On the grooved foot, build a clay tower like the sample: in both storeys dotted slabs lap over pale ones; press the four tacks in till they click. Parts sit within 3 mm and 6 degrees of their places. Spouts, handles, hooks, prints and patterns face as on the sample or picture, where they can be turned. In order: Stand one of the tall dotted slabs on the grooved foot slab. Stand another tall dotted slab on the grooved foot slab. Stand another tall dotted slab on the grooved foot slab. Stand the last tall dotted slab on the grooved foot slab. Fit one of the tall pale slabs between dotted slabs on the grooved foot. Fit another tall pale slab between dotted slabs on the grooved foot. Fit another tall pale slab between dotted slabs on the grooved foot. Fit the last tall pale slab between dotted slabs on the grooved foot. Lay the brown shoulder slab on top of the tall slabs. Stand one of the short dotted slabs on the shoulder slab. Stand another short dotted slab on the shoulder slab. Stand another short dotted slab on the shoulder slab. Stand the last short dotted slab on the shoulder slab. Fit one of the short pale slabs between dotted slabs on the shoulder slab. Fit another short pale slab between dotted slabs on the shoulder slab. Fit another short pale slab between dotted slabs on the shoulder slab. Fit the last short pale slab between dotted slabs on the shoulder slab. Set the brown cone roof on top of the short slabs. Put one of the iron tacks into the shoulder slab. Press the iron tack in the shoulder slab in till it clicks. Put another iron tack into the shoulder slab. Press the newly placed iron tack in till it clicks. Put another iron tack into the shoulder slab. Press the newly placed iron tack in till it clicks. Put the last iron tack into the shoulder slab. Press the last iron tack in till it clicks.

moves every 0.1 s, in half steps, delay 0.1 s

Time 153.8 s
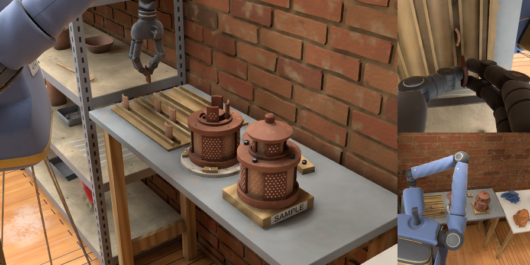C527 R449669700493600499411493456000t500489676i515511678m485511678e475535602

R544456415502518502500e511482386
R544462413502518502500e511490384
R547466411502520502500e508494381
R549470409502520502500e504500381
R547474411502520502500e501504385
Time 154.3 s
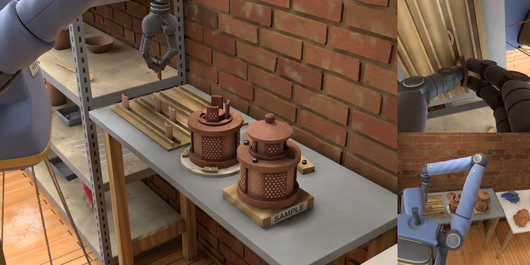C527 R461658676492600504404493471000t500489676i515511678m485511678e477530569

R545476409502520502500e495506386
R547478411502520502500e491508386
R547484409502520502500e489514387
R547486409502520502500e485516389
R549488407502522500500e481520389
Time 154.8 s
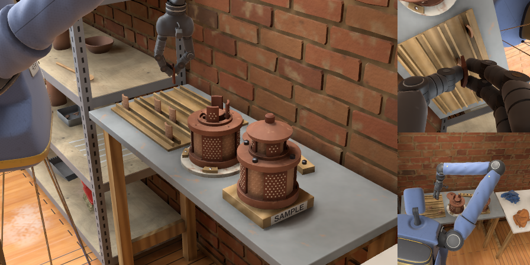C527 R474652651491599509401492489000t500489676i515511678m485511678e475532537

R547492407502520500500e477524394
R547498409502520500500e476526396
R549502409502520500500e474530400
R546512413502520500500e477536408
R541520424502518500500e482538421
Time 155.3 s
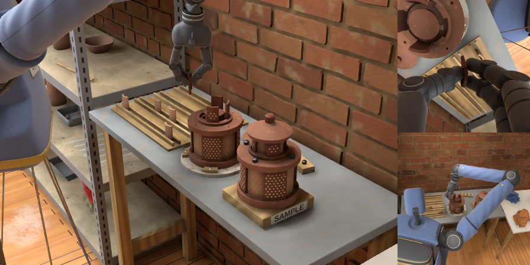C527 R488651625492599515401491508000t500489676i515511678m485511678e468538509

R525528449502512500500e493534448
R512530479500506498500
R502522496
hold
hold
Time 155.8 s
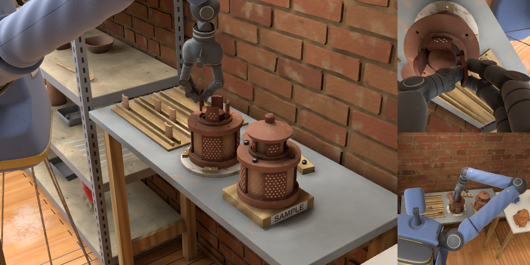C527 R494659613494598517402491518000t500489676i515511678m485511678e467545497

hold
hold
hold
hold
R498496504
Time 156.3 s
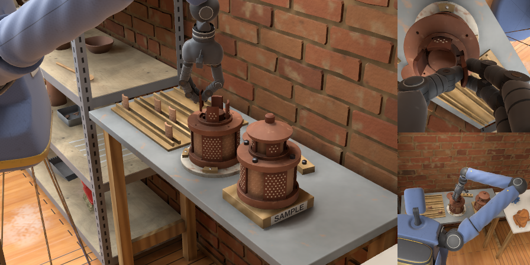C527 R494658613494598517402491518000t500489676i515511678m485511678e467545497

hold
hold
hold
R498508500500500502500
R500518500502498502500
R500520502
